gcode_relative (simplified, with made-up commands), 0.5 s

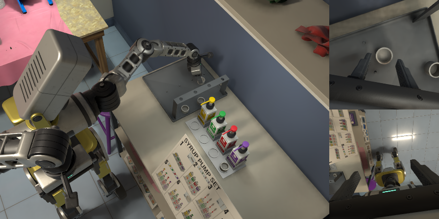R 340 -25 586, 0 0 -100, 0 -100 0, 110. L 1 795 52, 21 27 -94, 77 -63 0, 54. Base. Camera 642 -20 1302, -40 36 -84, 62 78 4

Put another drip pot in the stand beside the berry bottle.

T2 G91 G1 X5.1 Y6.5 Z-20.8
